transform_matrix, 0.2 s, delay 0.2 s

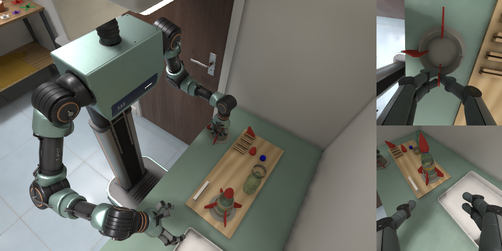R 480 -212 218, 39 55 -74, 82 -58 0, 90, tips 0 -54 145, 12 53 147, -12 53 147. L 346 311 63, -4 0 -100, 99 11 -4, 0, tips 0 7 144, 12 -7 146, -12 -7 146. Base. Camera 633 -385 1060, -35 51 -79, 80 61 3
right matrix: 0.431 0.816 0.386 0.480 0.604 -0.578 0.549 -0.212 0.671 -0.004 -0.742 0.218; gripper: 0.090; thumb: 0.000 -0.054 0.145; index: 0.012 0.053 0.147; middle: -0.012 0.053 0.147
left matrix: -0.111 0.993 -0.043 0.346 0.994 0.111 -0.005 0.311 0.000 -0.043 -0.999 0.063; gripper: 0.000; thumb: 0.000 0.007 0.144; index: 0.012 -0.007 0.146; middle: -0.012 -0.007 0.146
base: 0.000 0.000 0.000

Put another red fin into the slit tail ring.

right matrix: 0.431 0.816 0.385 0.480 0.603 -0.578 0.549 -0.212 0.671 -0.005 -0.742 0.218; thumb: 0.000 -0.055 0.145
left matrix: -0.111 0.993 -0.043 0.346 0.994 0.111 -0.005 0.311 0.000 -0.043 -0.999 0.062; gripper: 0.004; thumb: 0.000 0.012 0.145; index: 0.012 -0.011 0.146; middle: -0.012 -0.011 0.147
